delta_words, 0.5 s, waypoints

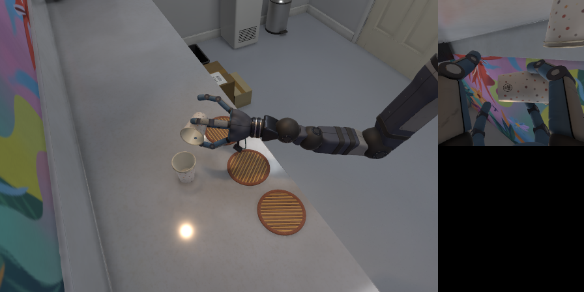R -61 563 513, -99 3 15, -12 -78 -62, 109, tips 0 -76 147, 49 -1 148, -1 49 148, -72 0 147. Base. Camera 711, -1 80 60, 100 1 0

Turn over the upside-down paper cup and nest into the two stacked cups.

R right 21 down 2 near 44 tipnear 42 ccw 5 tipleft 6 close 2t500501500i497501500m501497500r500500500
